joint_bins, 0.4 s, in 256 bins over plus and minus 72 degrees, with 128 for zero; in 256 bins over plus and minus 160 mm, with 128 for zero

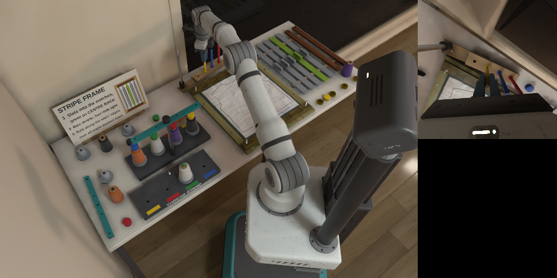R joints 63 61 47 0 73 -52, 395 -649 904, 0 0 -100, -19 -98 0, 9. Torso joints 469. Base. Camera 213 562 1998, 9 -57 -82, -99 -10 -4

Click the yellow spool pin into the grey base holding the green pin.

128 120 138 128 126 128 0 128 128 128 128
